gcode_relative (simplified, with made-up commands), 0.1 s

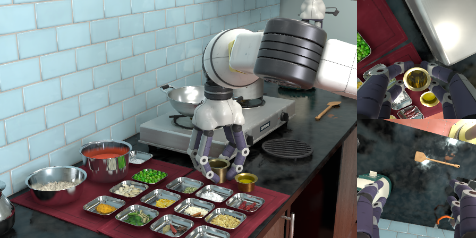R 517 -868 239, 0 0 -100, 0 100 0, 202, tips 29 -117 235, 29 116 235, -29 116 235, -29 -116 235. L 713 126 33, 0 0 -100, -73 -68 0, 18, tips 30 24 234, 29 -20 233, -29 -22 234, -29 26 234. Camera 390 1494 655, 29 -90 -31, -95 -31 -1

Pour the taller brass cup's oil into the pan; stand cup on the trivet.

T2 G91 G1 X0.0 Y0.0 Z4.0 A0.0 B0.0 C0.0 S3.2
